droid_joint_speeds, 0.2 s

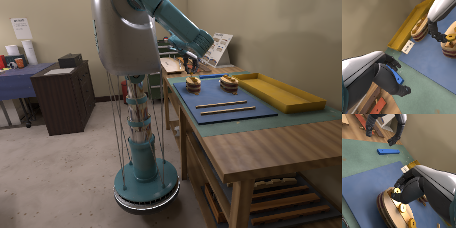R joints 48 23 -89 118 10 -90 84, 347 -26 971, 0 0 -100, 99 13 0, 17, tips 15 30 124, 21 60 124, 4 63 125. L joints 85 45 -117 115 32 -43 69, 429 134 1000, 0 0 -100, -85 53 0, 63, tips 15 -7 124, 22 -86 126, 4 -85 126. Torso joints 466. Base. Camera -218 -1164 1266, 32 85 -41, 93 -37 -5

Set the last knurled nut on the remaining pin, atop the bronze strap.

[-0.01, 0.00, 0.00, -0.01, -0.01, 0.02, 0.00, 0.98, 0.000, 0.000, 0.000, 0.000, 0.000, 0.000, 0.000, 0.000, 0.000, 0.00, 0.00, 0.00, 0.00, 0.00, 0.00, 0.00, 0.34, 0.000, 0.000, 0.000, 0.000, 0.000, 0.000, 0.000, 0.000, 0.000, 0.000, 0.000, 0.000, 0.00]
